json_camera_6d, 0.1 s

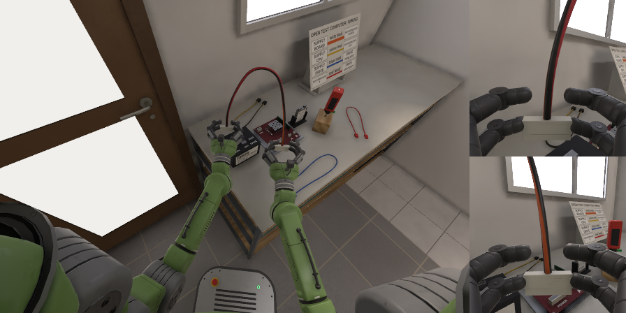R 173 -48 686, 9 -88 47, 100 7 -5, 31, tips 18 -23 130, 18 23 130, -18 31 132, -18 -31 132. L -31 -129 742, 9 -88 48, 100 7 -5, 31, tips 18 23 131, 18 -24 130, -18 -32 132, -18 31 132. Base. Camera 1587, 0 -58 -81
{"right": {"position": [0.173, -0.048, 0.686], "rotation": [-0.009, -0.477, -0.879, 0.996, 0.075, -0.051], "gripper": 0.031, "thumb": [0.018, -0.023, 0.130], "index": [0.018, 0.023, 0.130], "middle": [-0.018, 0.031, 0.132], "ring": [-0.018, -0.031, 0.132]}, "left": {"position": [-0.031, -0.129, 0.742], "rotation": [-0.011, -0.478, -0.878, 0.996, 0.070, -0.050], "gripper": 0.031, "thumb": [0.018, 0.023, 0.131], "index": [0.018, -0.024, 0.130], "middle": [-0.018, -0.032, 0.132], "ring": [-0.018, 0.031, 0.132]}, "base": [0.000, 0.000, 0.000]}

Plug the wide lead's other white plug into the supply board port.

{"right": {"position": [0.173, -0.048, 0.686], "rotation": [-0.008, -0.477, -0.879, 0.996, 0.075, -0.050], "gripper": 0.031, "thumb": [0.018, -0.023, 0.130], "index": [0.018, 0.024, 0.130], "middle": [-0.018, -0.003, 0.113], "ring": [-0.018, 0.003, 0.112]}, "left": {"position": [-0.030, -0.129, 0.742], "rotation": [-0.011, -0.478, -0.878, 0.996, 0.069, -0.051], "gripper": 0.031, "thumb": [0.018, 0.024, 0.131], "index": [0.018, -0.024, 0.130], "middle": [-0.018, 0.004, 0.113], "ring": [-0.018, -0.004, 0.113]}, "base": [0.001, -0.009, 0.013]}
